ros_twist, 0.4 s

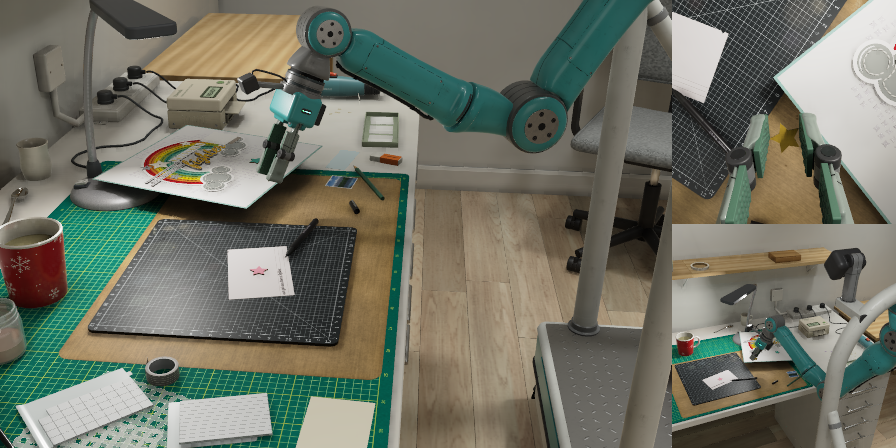R 951 249 836, 34 26 -90, 60 -80 0, 25. Camera 712 1448 1344, 10 -89 -45, -99 -11 0

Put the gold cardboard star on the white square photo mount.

twist: {linear: {x: 0.128, y: -0.208, z: 0.008}, angular: {x: 0.00, y: 0.00, z: -0.33}}
gripper: {position: 0.024}
